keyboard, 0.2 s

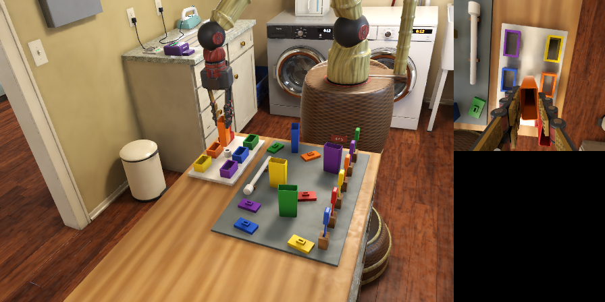R -69 551 1087, 1 100 -1, -96 1 29, 25. Base. Camera 708, -5 53 85, 100 10 0

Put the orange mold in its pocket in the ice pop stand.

> a29 f11 w15 e6 x6
